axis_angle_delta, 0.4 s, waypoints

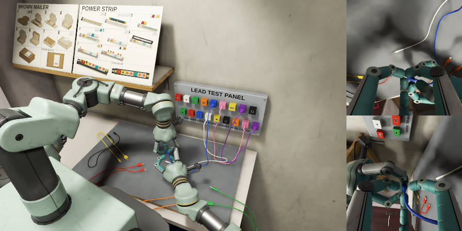R 506 109 121, 61 79 2, -30 25 -92, 21, tips 0 -19 133, 16 9 133, -16 10 133. L 520 126 113, 3 2 -100, 31 -95 -2, 2, tips 0 10 131, 6 -3 131, -9 -5 131. Base. Camera -52 -350 799, 66 50 -56, 57 -82 -6

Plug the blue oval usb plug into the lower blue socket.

right position: 0.0 0.0 0.0; rotation: -0.75 -0.62 -0.23 0.7; gripper: 1.0; thumb: 0.0 0.5 0.0; index: -0.6 -0.3 0.0; middle: 0.6 -0.3 0.0
left position: 0.0 0.0 0.0; rotation: 0.65 0.60 -0.46 0.3; gripper: 0.1; thumb: 0.0 -0.3 -0.2; index: -0.1 0.1 -0.1; middle: 0.2 0.4 -0.2
base: 0.0 -0.1 0.0
